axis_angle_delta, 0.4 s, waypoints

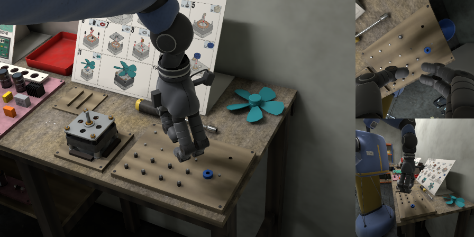R 809 -127 75, -1 0 -100, 37 -93 -1, 24, tips 0 -24 159, 15 23 160, -15 22 161. Camera 787 -917 766, 2 79 -62, 99 -9 -7

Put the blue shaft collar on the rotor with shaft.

position: 4.3 -2.2 -2.8; rotation: -0.09 -0.14 0.99 2.9; gripper: 2.4; thumb: 0.0 0.0 0.0; index: 0.0 0.0 0.0; middle: 0.0 0.0 0.0
